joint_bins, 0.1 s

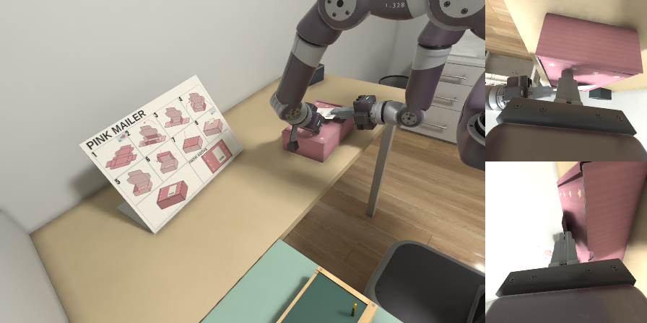R joints -39 34 83 61 35 -74 -91, 476 -10 103, 97 7 -25, -25 -1 -97, 0. L joints 7 51 30 76 -117 -49 32, 488 88 93, 2 -68 -74, 100 3 0, 0. Torso joints 759. Base. Camera 95 730 605, 60 -49 -64, -72 -68 -15

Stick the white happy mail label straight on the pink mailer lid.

127 132 128 125 129 126 129 0 128 128 128 128 128 128 128 1 128 128 128 128
